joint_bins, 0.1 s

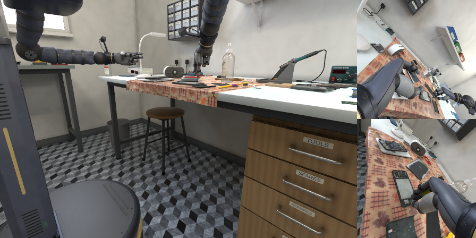R joints 68 46 -95 89 87 -24 -15, 572 -136 817, 7 13 -99, 61 78 15, 3, tips 16 37 124, 23 55 126, 6 56 125, -10 43 56, -22 42 51. L joints -17 27 7 103 121 -36 -4, 470 231 905, 29 -96 0, -96 -29 0, 35, tips 15 -22 124, 24 -72 125, 6 -72 125, -10 -40 66, -22 -39 59. Torso joints 703. Base. Camera -69 -724 856, 63 72 -29, 75 -66 0

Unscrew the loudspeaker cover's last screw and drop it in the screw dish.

123 124 139 117 151 111 90 0 128 128 128 128 128 128 128 128 128 128 128 128 128 128 128 128 128 128 128 128 128 128 92 128 128 128 128 128 128 128 128 128 128 128 128 128 128 128 128 128 128 128
